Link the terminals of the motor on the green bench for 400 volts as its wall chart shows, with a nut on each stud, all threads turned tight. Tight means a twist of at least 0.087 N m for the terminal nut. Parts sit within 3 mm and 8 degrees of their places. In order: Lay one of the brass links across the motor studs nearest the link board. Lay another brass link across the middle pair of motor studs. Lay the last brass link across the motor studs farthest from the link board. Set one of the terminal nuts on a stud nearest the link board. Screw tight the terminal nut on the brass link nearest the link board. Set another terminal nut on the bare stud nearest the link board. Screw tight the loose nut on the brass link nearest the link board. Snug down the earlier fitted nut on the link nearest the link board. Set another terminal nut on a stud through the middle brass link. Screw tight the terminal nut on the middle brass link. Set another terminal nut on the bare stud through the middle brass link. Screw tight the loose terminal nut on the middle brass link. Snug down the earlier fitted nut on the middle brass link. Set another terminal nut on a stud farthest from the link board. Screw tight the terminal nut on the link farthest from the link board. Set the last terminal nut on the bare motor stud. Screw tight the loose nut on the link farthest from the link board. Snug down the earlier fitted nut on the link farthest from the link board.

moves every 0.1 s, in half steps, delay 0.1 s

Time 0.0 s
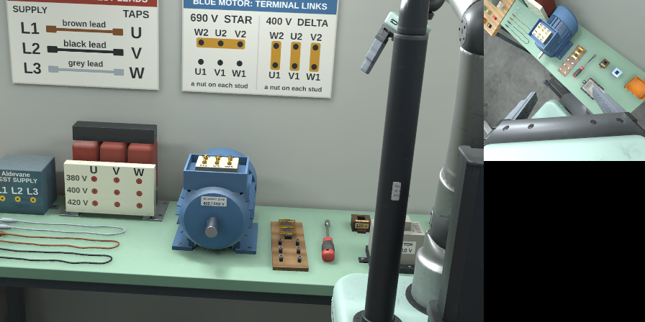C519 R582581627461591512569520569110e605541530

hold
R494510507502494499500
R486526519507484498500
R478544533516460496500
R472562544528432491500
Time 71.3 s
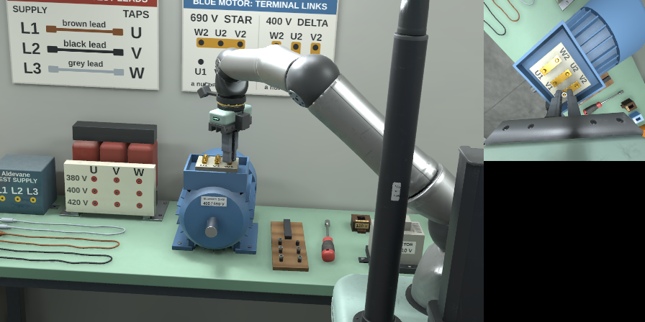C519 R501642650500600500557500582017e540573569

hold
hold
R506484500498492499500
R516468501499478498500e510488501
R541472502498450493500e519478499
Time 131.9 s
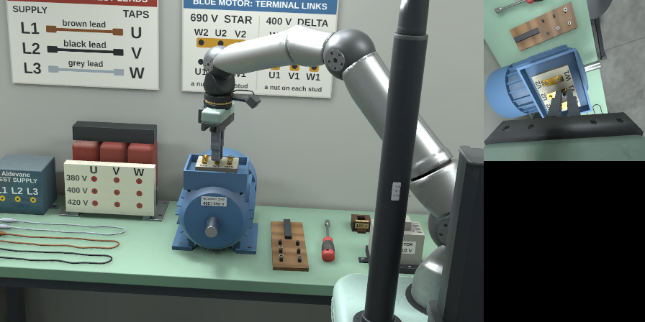C519 R494642650499600500452500412009e557565587

R502500499500612500500
R502500499501612498500
R502500499498612499500
R502500499500610500500e478508481
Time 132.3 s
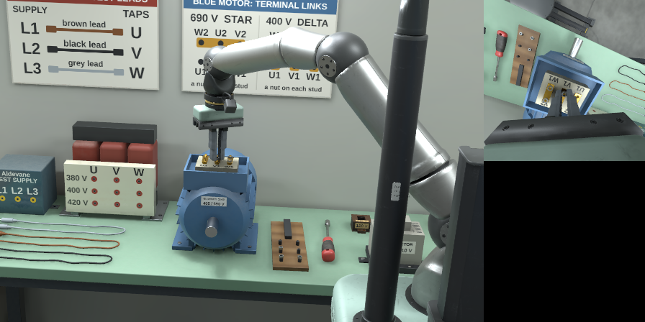C519 R494642650500600500402500479009e554565584

R501500498500610500500
R501500498500612500500
R500500500498612499500
R500500500498612499500
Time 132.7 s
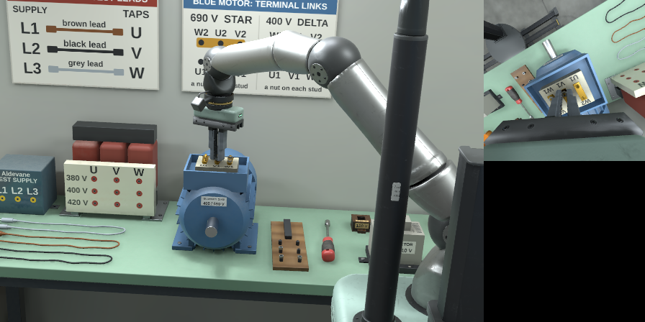C519 R494642650500600500427500569009e549568580

R500502500500612500500e477512479
R500502500500612500500
R500502500501610498500
R500500500501596498500
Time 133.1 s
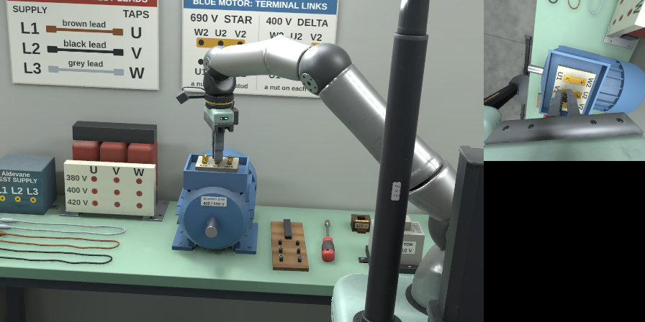C519 R494642650500600500505500600009e545570576

R500500500500576500510
R500500500500544500508
hold
hold
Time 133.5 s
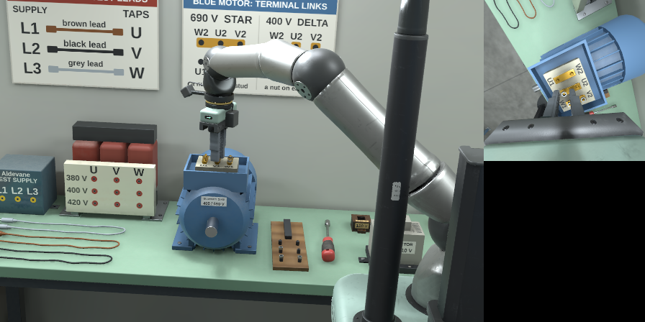C519 R494642650500600500540500591017e543572575

hold
hold
R500500500500450500500
R500500500500402500500
R502498501500386500500e517486511
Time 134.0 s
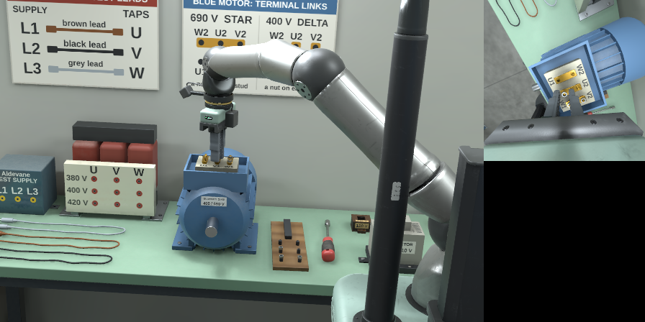C519 R494642650500600500515500599017e545570577

R500500500500384500500
R498500499500384500500
R499500502500384500500
R500500500500382500500
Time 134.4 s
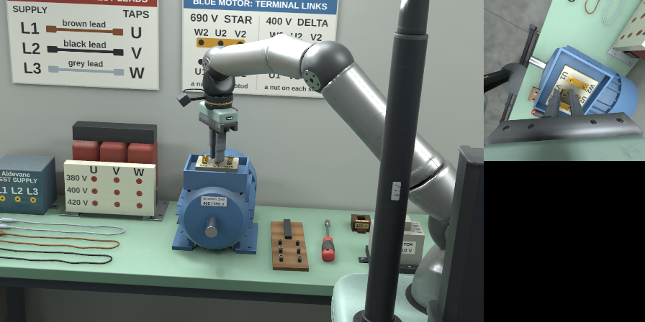C519 R494642650500600500424500565017e549567580

R500500500500384500500
R502500501500384500500e516494515
R500500500500384500500
R501500498500384500500
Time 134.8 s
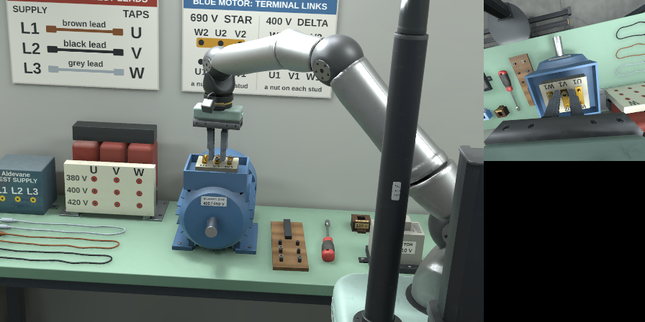C519 R494642650500600501402500482017e553565584

R500500500498384499500
R499500502498384499500
R499500502500384500500e514496515
R500498500500384500500
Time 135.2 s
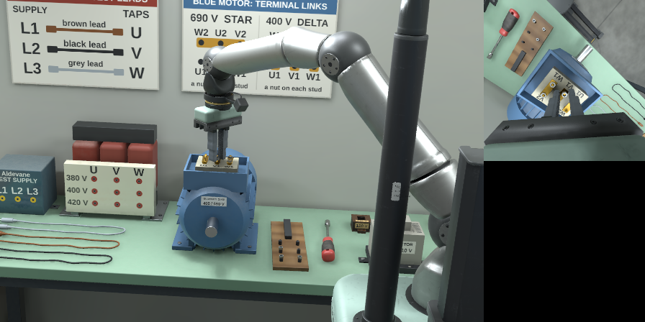C519 R494642650500600500443500418017e557565588

R501500498500382500500
R502500501500382500500
R500500500500384500500
R498500499500384500500
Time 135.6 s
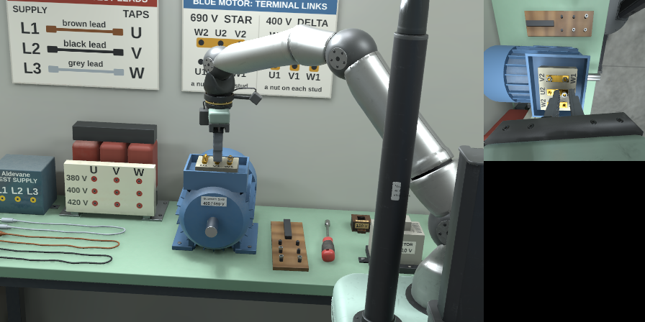C519 R494641650500600500540500408017e561564593

R500502500500384500500e513500514
R502500501500384500500
R500500500500386500500
R500502500500402500500
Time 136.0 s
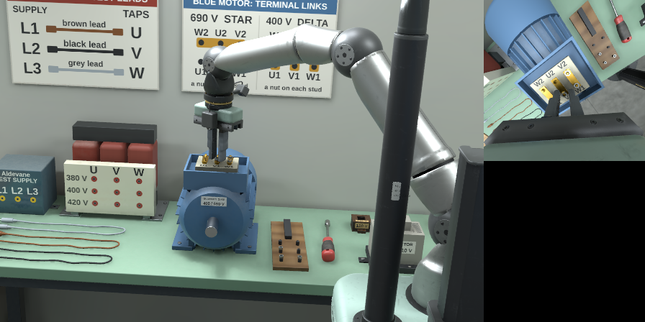C519 R494642650500600500597500474017e564564596

R500500500500422500483
R500500500500456500500
R502500501500486500500
hold
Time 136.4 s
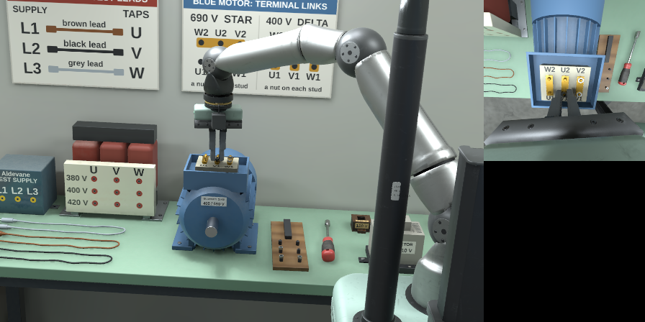C519 R494642650500600500599500511009e566565598

R500500500500510500500
R500500500500552500500
R500500500500594500500
R500500500500612500500e482496476
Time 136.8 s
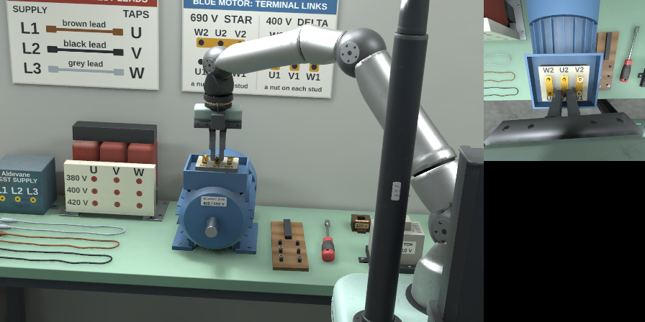C519 R494642650500600500599500484009e565564597

R500500500500616500500
R500500500500618500500
R500500500500616500500
R500500500500616500500
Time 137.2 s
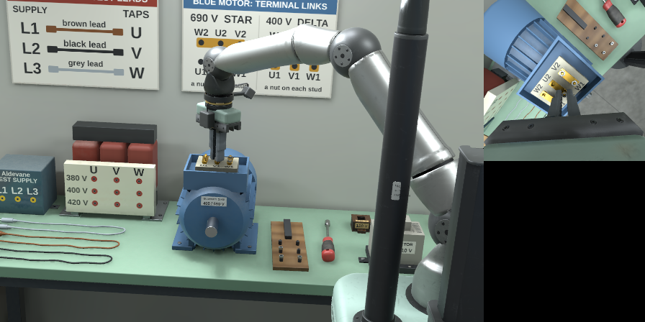C519 R494642650500600500549500413009e561564592

R500500500500618500500
R500500500500616500500
R500500500500616500500e480504477
R500500500500616500500
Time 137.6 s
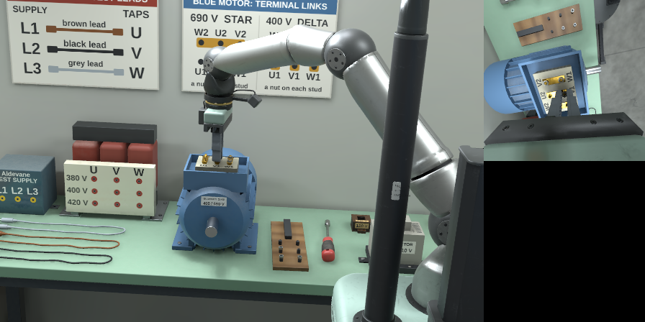C519 R494642650500600500452500412009e557564588

R500500500500616500500
R500500500500616500500
R500500500500616500500
R500500500500616500500
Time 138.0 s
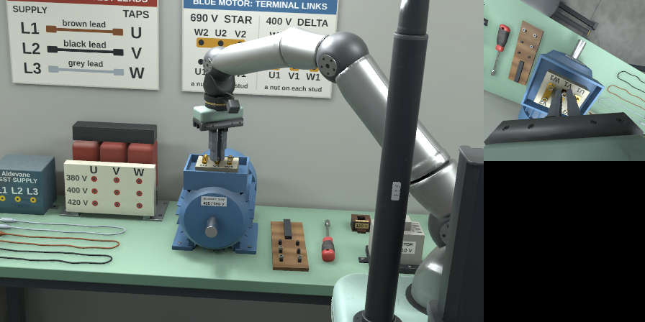C519 R494642650500600500402500482009e554565584

R502500501500616500500e477510479
R502500501500618500500
R502500501500616500500
R502500501500616500500
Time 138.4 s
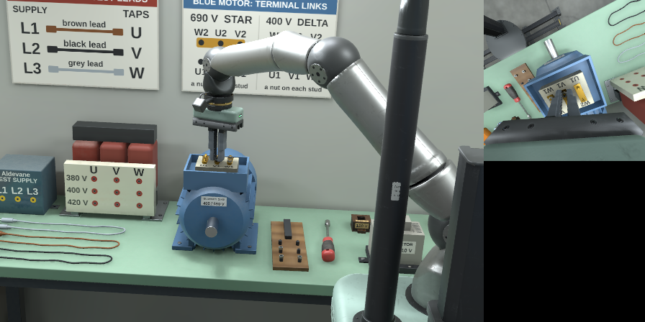C519 R494642650500600500425500566009e549567580

R502500501500616500500
R502500501500616500500
R502500501500614500500e476516482
R502500501500600500500
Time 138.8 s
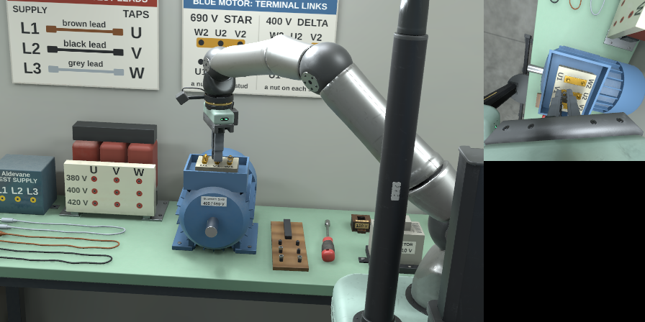C519 R494642650500600500504500600009e545570576

R502500501501580498510
R502500501501544498508
R500500500500514500500
R500500500
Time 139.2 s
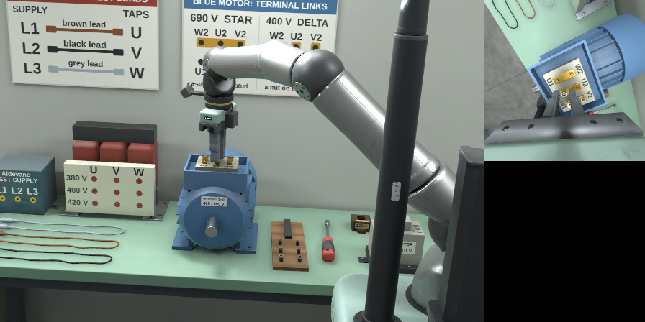C519 R494642650500600500540500591017e543572575

hold
hold
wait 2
R500500500500450500500
R500500500500400500500
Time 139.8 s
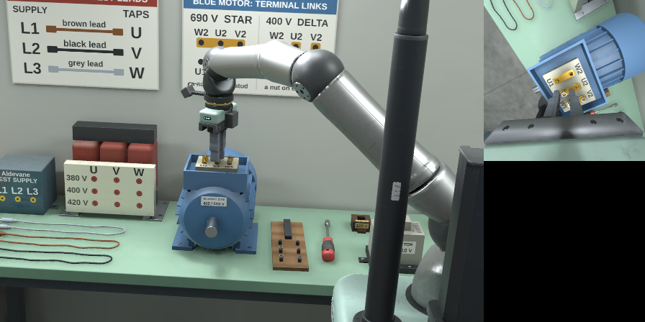C519 R494642650500600500526500597017e544571575

R500498500500384500500
R500500500500384500500e516488515
R500500500500384500500
R501500498500382500500
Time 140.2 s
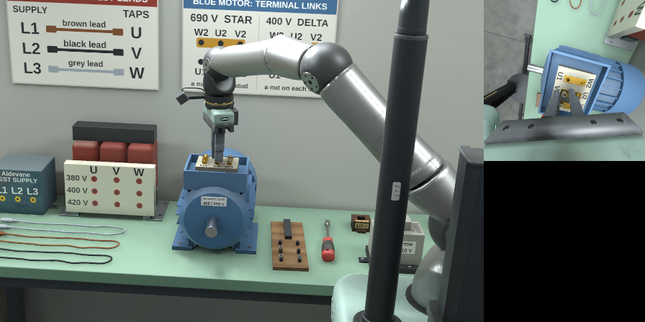C519 R494642650500600500450500587017e548568579

R500498500500384500500
R500500500500384500500
R500500500500384500500
R500500500500384500500e514496515
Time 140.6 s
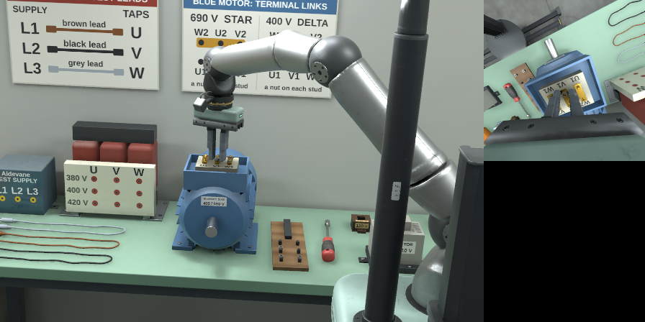C519 R494642650500600500400500504017e553565583

R500500500500384500500
R500500500501384498500
R500498500500384500500
R498500499500382500500
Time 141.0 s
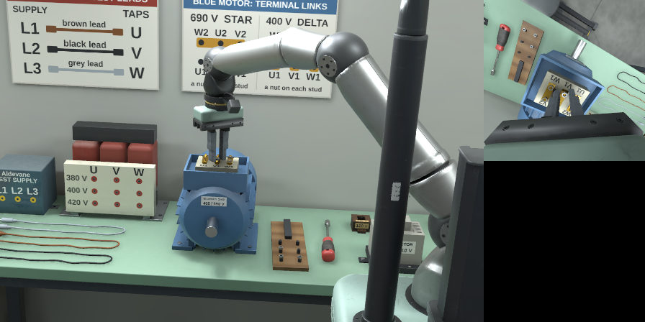C519 R494642650500600500435500424017e557565587

R500500500500384500500
R500500500500384500500e513498514
R500500500500384500500
R500500500500384500500
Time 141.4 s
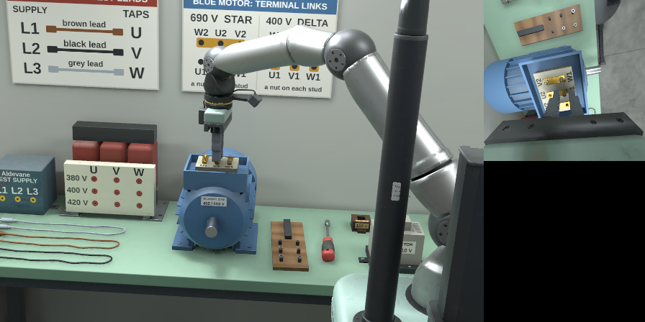C519 R494642650500600500508500400017e560564591

R502500501500384500500
R500502500500384500500
R500502500500384500500
R500500500500386500500
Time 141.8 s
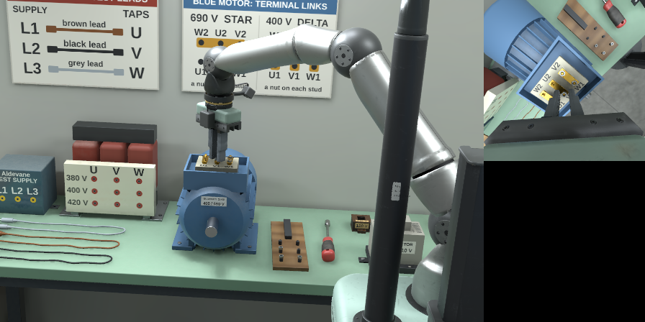C519 R494642650500600500583500444017e564564596

R500500500500400500500e509500511
R500500500500422500483
R500500500500456500500
hold
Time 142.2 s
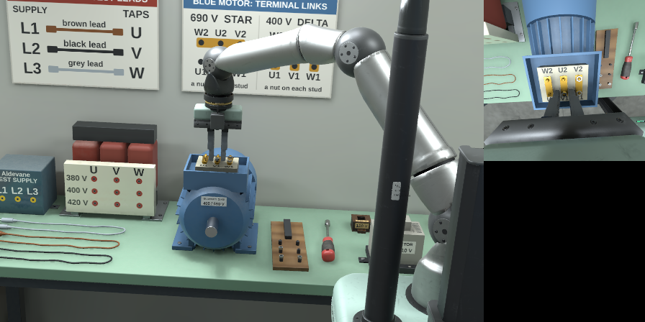C519 R494642650500600500600500509010e565564598

hold
R500500500500508500500
R500500500500550500500
R500500500500594500500
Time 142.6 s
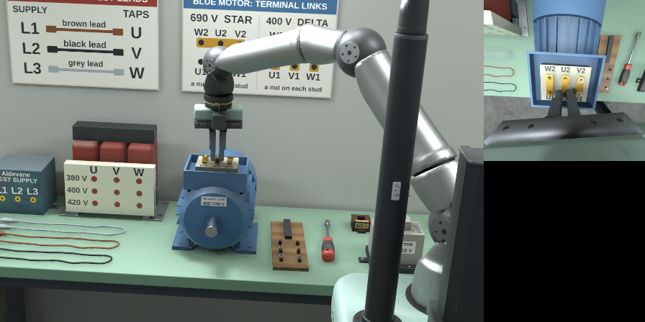C519 R494642650500600500600500494009e565564597

R502500501500614500500
R502500501500616500500
R502500501501616498500
R502500501501616498500
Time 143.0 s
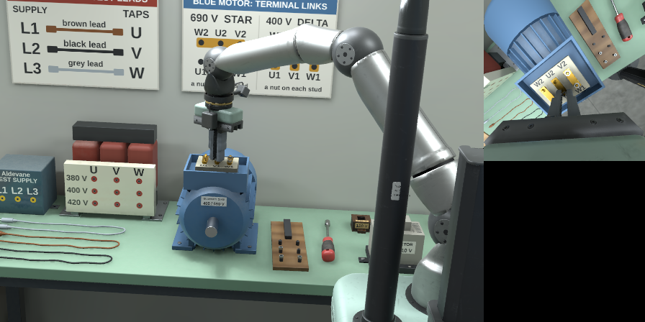C519 R494642650499600500568500426009e562564593

R502500501500616500500e480502477
R502500501500616500500
R502500501501616498500
R502500501498618499500
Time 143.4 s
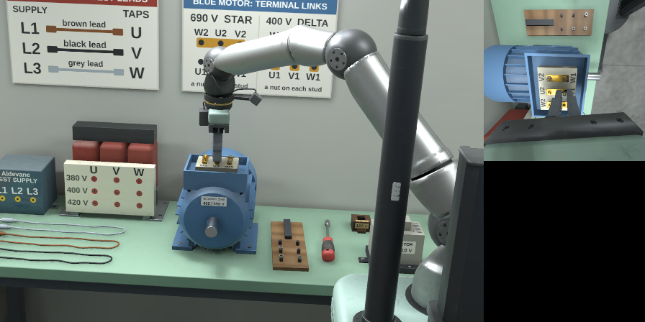C519 R494642650500600500474500404009e558564589

R502500501500618500500
R502500501500616500500
R502500501500616500500e477506479
R502502501498616499500
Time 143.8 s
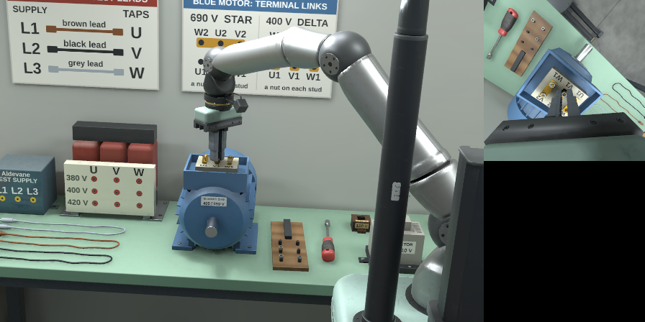C519 R494642650499600500413499451009e554565585

R502502501501616498500
R502502501501616498500
R500502500500616500500
R500502500500618500500
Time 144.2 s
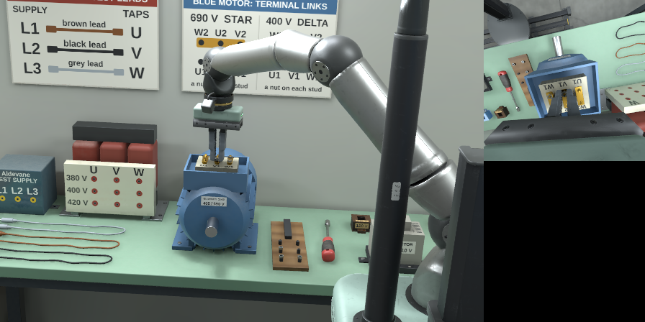C519 R494642650500600500407500537009e550567581

R500502500500616500500e477512481
R500502500500616500500
R500502500500616500500
R500502500500612500500
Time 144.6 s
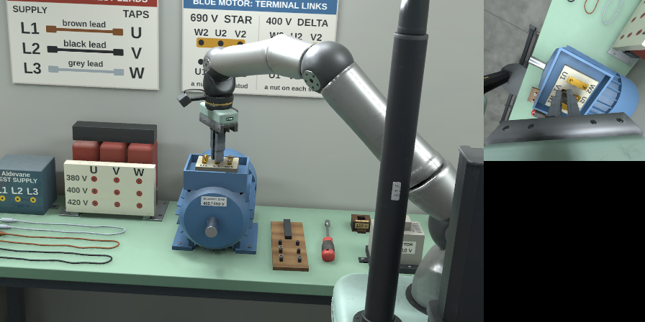C519 R494642650500600500483500598009e546569577

R500502500500600500500
R500500500500580500510
R500500500500544500508e488510492
hold
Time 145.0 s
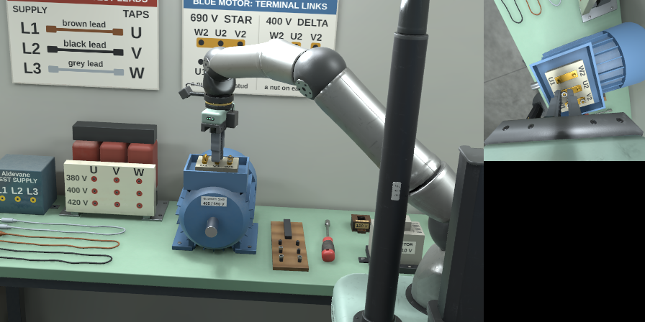C519 R494642650500600500540500592018e543572575

hold
R500500500500500500500
hold
hold
hold
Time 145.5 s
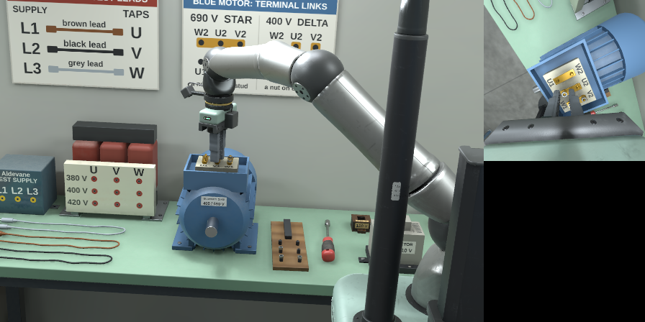C519 R494642650500600500541500591017e543572574

hold
R500500500500450500500
R502500501500400500500
R501498502500384500500
R500500500500384500500
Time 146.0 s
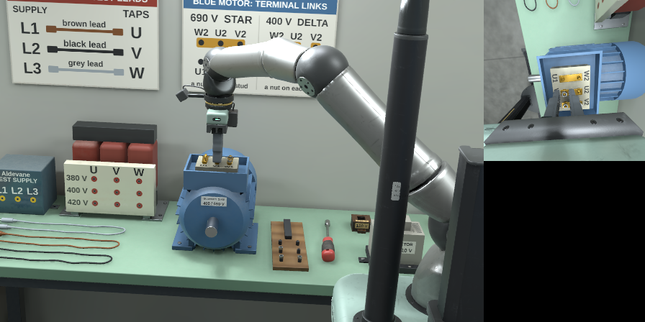C519 R494642650500600500482500598017e546569577

R498500499500384500500
R500500500500384500500e515490513
R500500500500384500500
R500500500500384500500
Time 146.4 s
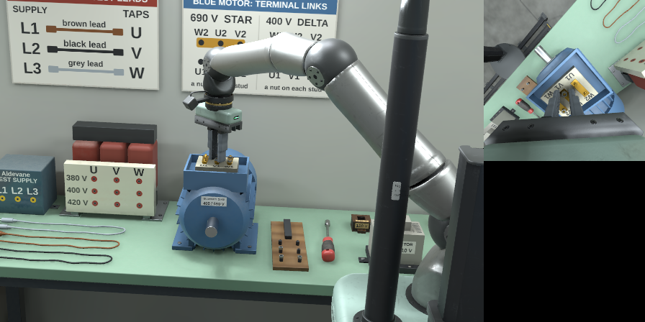C519 R494642650500600500407500537017e550567581

R500500500500384500500
R500500500500384500500
R500498500500382500500
R502500501500382500500e514496515
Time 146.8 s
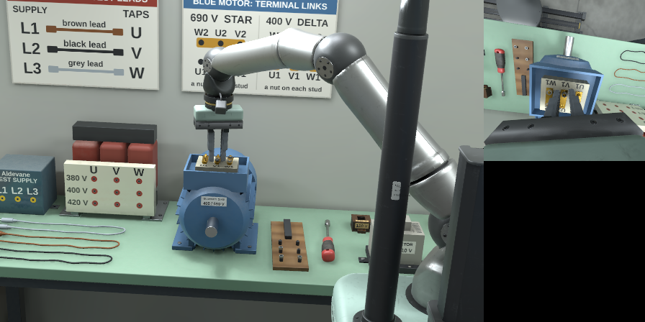C519 R494642650500600500414500450017e555565585

R500500500500384500500
R500500500500384500500
R500500500500384500500
R500500500500384500500
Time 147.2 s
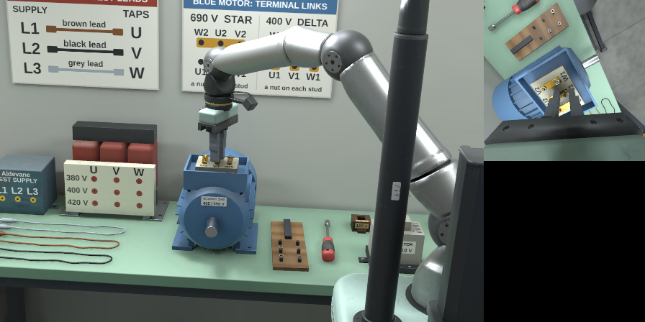C519 R494642650500600500474500403017e558564589

R500500500500384500500
R500500500500384500500
R500500500500384500500e511500514
R500500500500384500500
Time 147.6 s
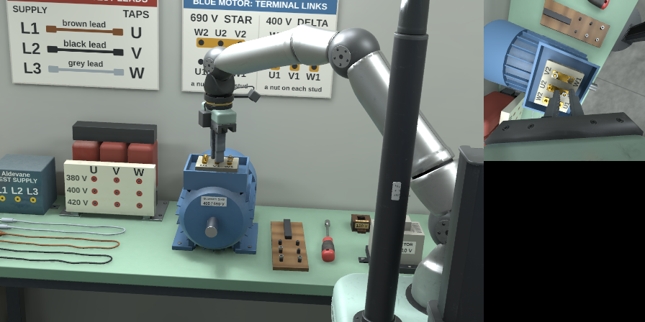C519 R494642650500600500560500420017e562564593

R501502498500384500500
R500502500500386500500
R500500500500400500500
R500500500500422500483
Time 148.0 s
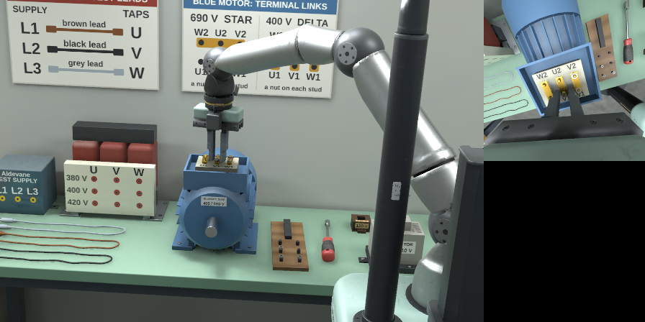C519 R494642650500600500600500498017e565564597

R500500500500456500500
hold
hold
R500500500500508500500
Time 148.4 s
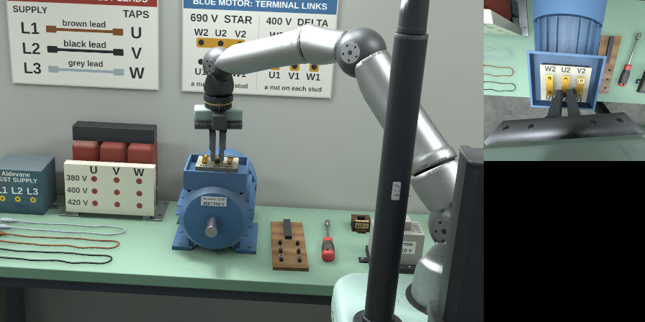C519 R494642650500600500599500511009e566565599

R500500500500550500500
R500500500500594500500
R502500501500614500500
R502500501500616500500e480498475
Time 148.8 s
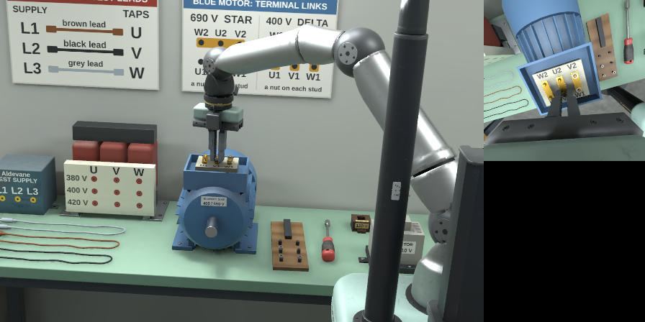C519 R494642650499600500582500443009e564564596

R502500501501616498500
R502500501501616498500
R502500501500616500500
R502500501500618500500
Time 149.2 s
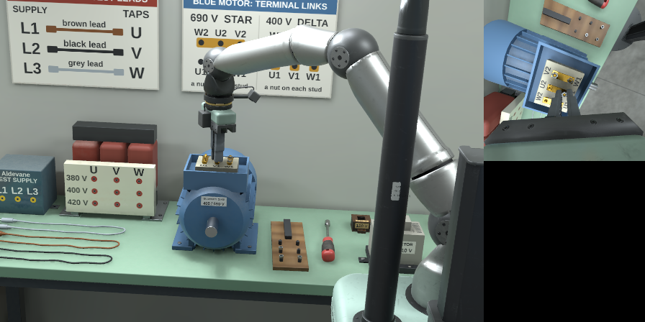C519 R494642650499600500518500402009e560564591

R502500501500618500500
R502500501501616498500
R502500501499616498500e477506479
R502500501500616500500
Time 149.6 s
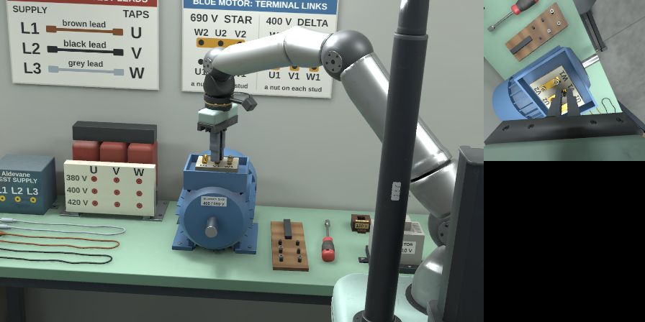C519 R494642650500600500434500425009e556565587

R502500501500616500500
R502500501500616500500
R502500501500616500500
R500500500500616500500
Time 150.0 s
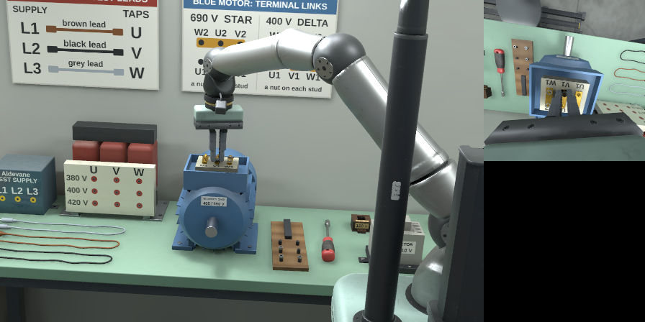C519 R494642650500600500401500516009e552566583

R500500500500616500500e477512479
R500500500500618500500
R500500500500618500500
R502500501500616500500
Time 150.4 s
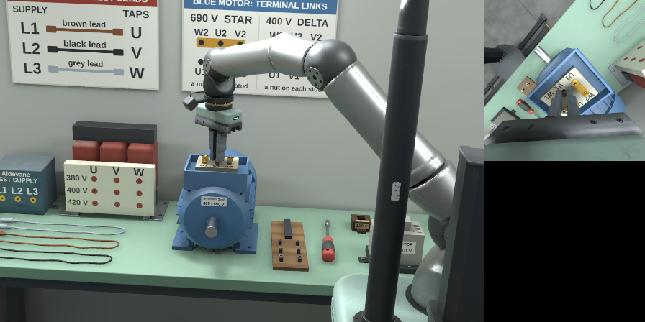C519 R494642650500600500451500587009e548568579

R500500500500616500500
R500500500500612500500
R500500500501598498500e478516483
R500500500501578498510
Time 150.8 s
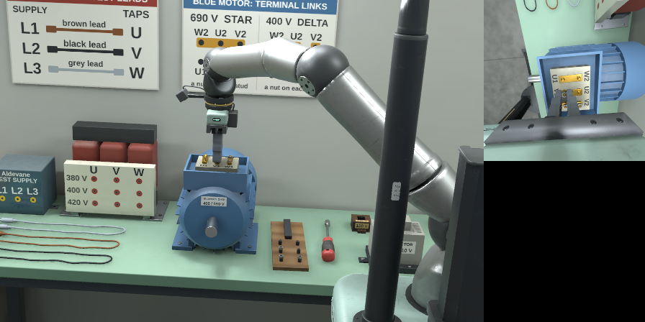C519 R494642650500600500521500598009e544571576

R500500500500544500508
R502500501500514500500
hold
R500502500
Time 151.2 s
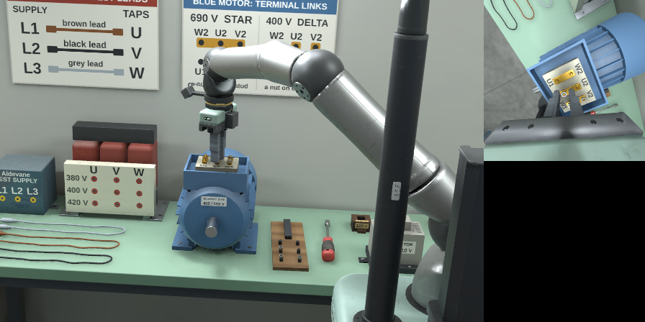C519 R494642650500600500541500591017e543572575

hold
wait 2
R500498500
R500496500500492500500
R500498500500450500500
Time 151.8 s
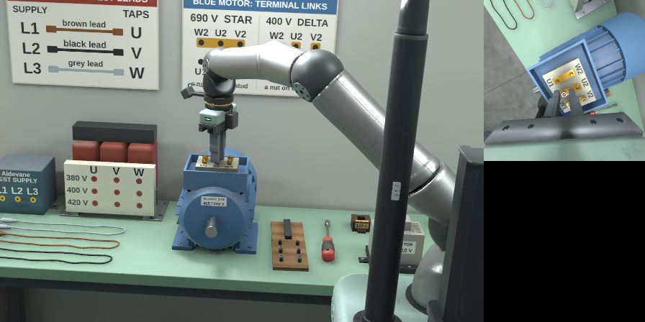C519 R494642650500600500540500592017e543572575

R500500500500406500500
R500498500500388500500
R500500500500384500500e517488513
R500500500500384500500
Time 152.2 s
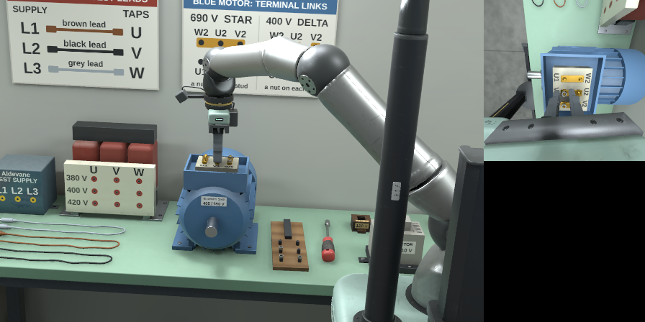C519 R494642650500600500460500592017e547569578

R500500500500384500500
R500500500500384500500
R500500500500384500500
R500500500498384499500
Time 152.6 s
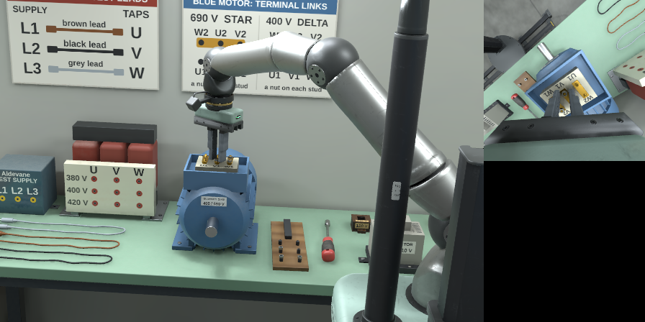C519 R494642650500600500404500526017e552566582

R500498500500384500500e514496515
R500500500500384500500
R501500498500382500500
R499500502500384500500
